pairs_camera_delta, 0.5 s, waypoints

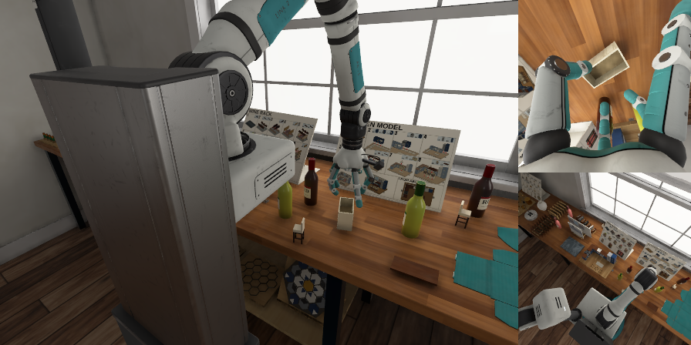R 294 53 928, 6 89 44, -95 -8 29, 71, tips 0 -43 147, 109 -35 133, 25 35 147, -26 35 147, -112 -36 130. Base. Camera 614, -6 -89 -45

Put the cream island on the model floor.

position x=+0 y=+39 z=+20 rotation rx=+0.4 ry=+0.7 rz=+0.3 grip=-1 thumb thumb_x=+0 thumb_y=+0 thumb_z=+0 index index_x=+4 index_y=-1 index_z=-4 middle middle_x=+0 middle_y=+0 middle_z=+0 ring ring_x=+0 ring_y=+0 ring_z=+0 little little_x=-2 little_y=-1 little_z=-2 | base forward=+0 left=+0 turn_left=+0.0
